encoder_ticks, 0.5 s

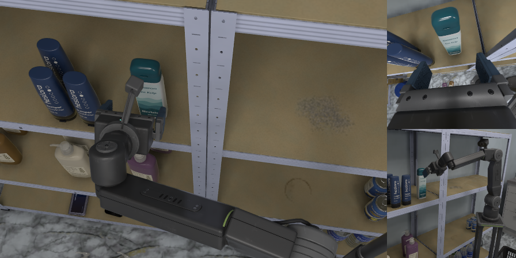R joints -33 3 103 -53 69 94, 429 83 1230, 57 -52 -63, -68 -74 -1, 94. Camera 26 203 2036, 35 -22 -91, -56 -83 -2
1669,2078,3223,1440,2833,3121,94

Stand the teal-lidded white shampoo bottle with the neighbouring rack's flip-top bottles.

done
